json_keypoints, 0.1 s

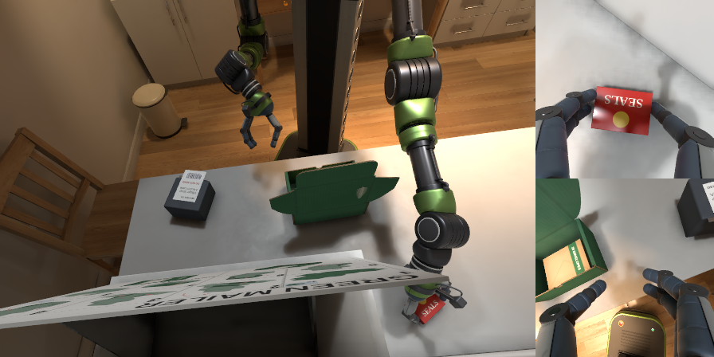R 489 -10 143, 51 22 -83, 18 -97 -15, 50, tips 0 -34 145, 12 33 146, -12 33 146. L 747 530 18, 17 37 -91, 88 -48 -4, 74, tips 0 42 145, 12 -45 146, -12 -53 145. Base. Camera 972 310 806, -46 -32 -83, -40 91 -12
{"right": {"points": [428.4, -36.6, 243.4, 483.0, 23.6, 148.5, 495.5, -44.3, 138.3], "thumb": [0.0, -34.2, 145.1], "index": [11.5, 32.6, 146.3], "middle": [-11.5, 32.7, 146.3]}, "left": {"points": [726.9, 485.2, 127.8, 788.2, 507.7, 16.8, 705.9, 552.7, 20.1], "thumb": [0.0, 41.5, 145.0], "index": [11.5, -45.4, 146.5], "middle": [-11.5, -53.5, 145.5]}, "base": [0.0, 0.0, 0.000]}

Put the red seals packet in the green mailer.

{"right": {"points": [429.2, -36.5, 242.9, 483.9, 23.9, 148.1, 496.4, -44.4, 137.8], "thumb": [0.0, -34.2, 144.8], "index": [11.5, 33.4, 146.3], "middle": [-11.5, 33.5, 146.3]}, "left": {"points": [724.6, 483.6, 132.1, 781.2, 508.3, 21.9, 712.1, 546.4, 23.2], "thumb": [0.0, 35.1, 144.9], "index": [11.5, -33.8, 145.7], "middle": [-11.5, -41.6, 146.7]}, "base": [-0.1, 0.1, 0.000]}
